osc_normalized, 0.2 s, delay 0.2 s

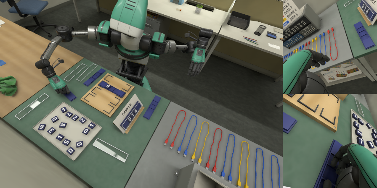R 593 -332 1, 0 0 -100, 45 89 0, 19, tips 17 22 107, 17 69 108, 6 43 74, -10 40 66, -21 39 59. L 301 459 215, 0 0 -100, -100 0 0, 96, tips 15 12 123, 21 -106 124, 4 -106 125, -13 -107 122, -28 -104 102. Base. Camera 1047 261 821, -59 -8 -81, -25 96 9

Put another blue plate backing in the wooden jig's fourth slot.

[-0.006, -0.001, 0.062, 0.000, 0.000, 0.000, 0.92, 0.007, 0.016, -0.001, 0.006, -0.016, -0.002, 0.000, 0.000, -0.017, 0.000, 0.000, -0.013, 0.000, 0.006, -0.005, 0.000, 0.000, 0.000, 0.000, 0.000, 0.000, -1.00, 0.000, 0.000, 0.000, 0.000, 0.000, 0.000, 0.000, 0.000, 0.000, 0.000, 0.000, 0.000, 0.000, 0.000, 0.000, 0.000, 0.000, 0.000]
